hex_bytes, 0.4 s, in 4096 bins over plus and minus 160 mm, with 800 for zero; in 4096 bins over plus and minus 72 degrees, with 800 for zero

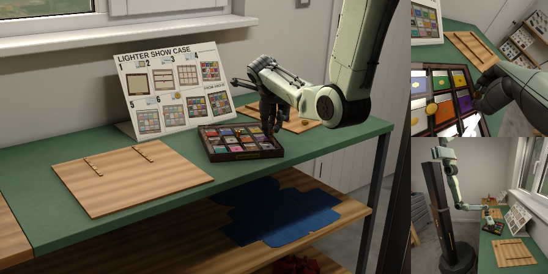R 219 579 1407, 0 100 0, 56 0 83, 26, tips 19 33 148, 30 79 150, 8 78 149, -13 50 75. Base. Camera 629, 0 40 92, 100 -1 0

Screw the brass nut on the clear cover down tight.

7E28027F28008007F1DAF8038388058007CC7FD8057C07FF8007F4819800800800
